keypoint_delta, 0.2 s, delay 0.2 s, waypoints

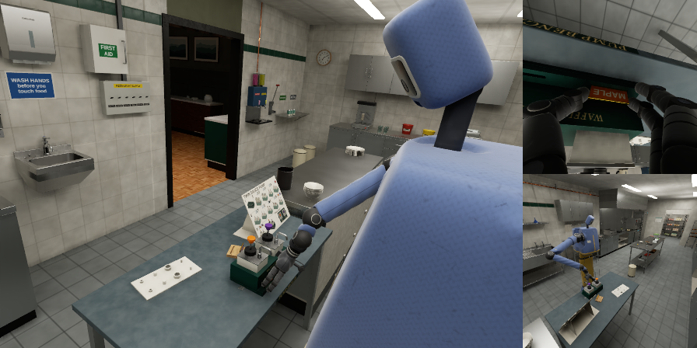R 114 870 1046, -41 91 13, -36 -3 -93, 70, tips 0 -45 176, 15 52 178, -15 43 180. Base. Camera 921, 3 34 94, 100 -8 0

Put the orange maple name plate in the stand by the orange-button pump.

R499500500505500509498500493t500496500i500505500m500506500 B500500500
